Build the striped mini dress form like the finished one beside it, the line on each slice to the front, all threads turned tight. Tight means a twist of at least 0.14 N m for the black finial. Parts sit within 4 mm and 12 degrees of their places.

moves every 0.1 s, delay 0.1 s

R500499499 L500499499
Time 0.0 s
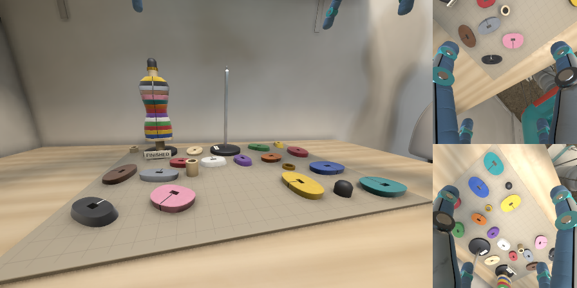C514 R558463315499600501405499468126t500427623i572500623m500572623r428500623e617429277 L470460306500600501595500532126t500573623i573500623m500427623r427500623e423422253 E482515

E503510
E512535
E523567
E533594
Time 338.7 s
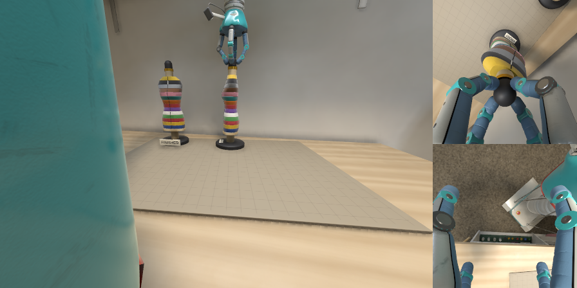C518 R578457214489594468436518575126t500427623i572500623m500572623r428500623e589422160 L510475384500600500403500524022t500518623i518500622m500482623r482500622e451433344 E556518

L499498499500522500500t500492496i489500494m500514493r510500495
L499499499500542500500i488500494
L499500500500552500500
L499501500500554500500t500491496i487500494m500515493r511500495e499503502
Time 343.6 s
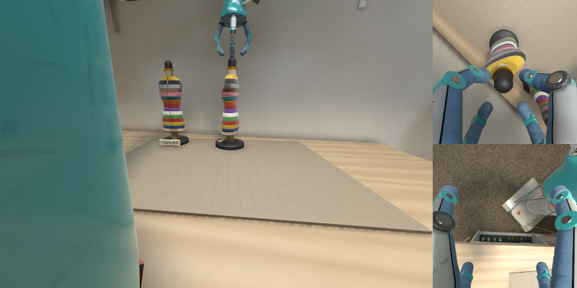C518 R578458214489594468436518575126t500427623i572500623m500572623r428500623e589422160 L509467383500600500493500400049t500531623i531500623m500469623r469500623e452440348 E556518

L474498471
L473502460
L477503454
L481501454
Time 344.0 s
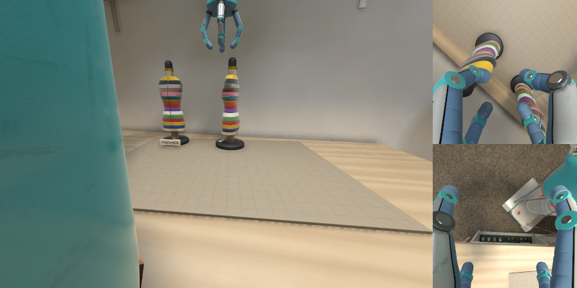C518 R578457214489594468436518575126t500427623i572500623m500572623r428500623e590422160 L500467369500600500493500400049t500531623i531500623m500469623r469500623e439440346 E556518

L483498458
L486497467
L490497477
L495498488
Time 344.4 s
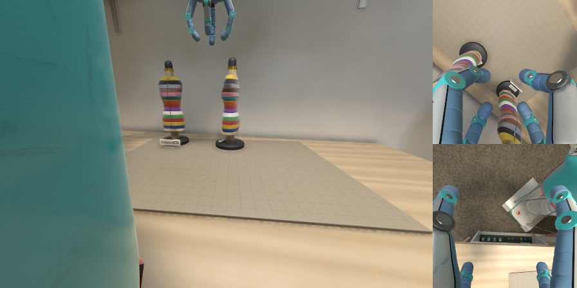C518 R578457214489594468436518575126t500427623i572500623m500572623r428500623e590422161 L493467353500600500493500400049t500531623i531500623m500469623r469500623e428442344 E556518

hold
hold
hold
hold
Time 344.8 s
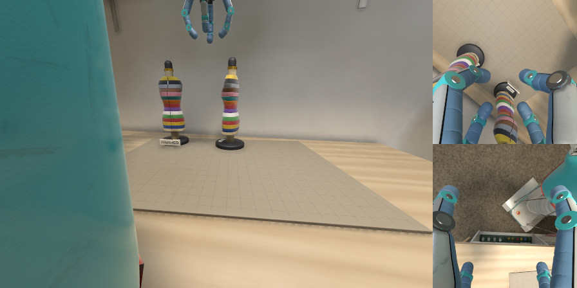C518 R578457214489594468436518575126t500427623i572500623m500572623r428500623e589422160 L493467351500600500493500400049t500531623i531500623m500469623r469500623e427443344 E556518

hold
hold
hold
hold
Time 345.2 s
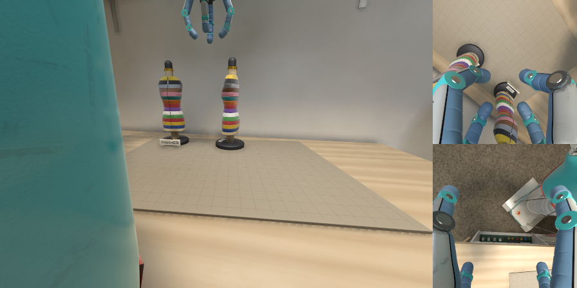C518 R578457214489594468436518575126t500427623i572500623m500572623r428500623e589422160 L493467351500600500493500400049t500531623i531500623m500469623r469500623e427443344 E556518

hold
hold
hold
hold
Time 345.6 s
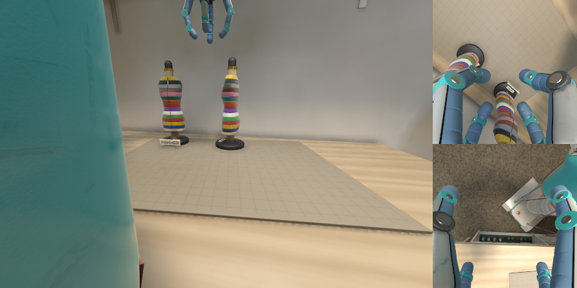C518 R578457214489594468436518575126t500427623i572500623m500572623r428500623e589422160 L493467351500600500493500400049t500531623i531500623m500469623r469500623e427443344 E556518

done
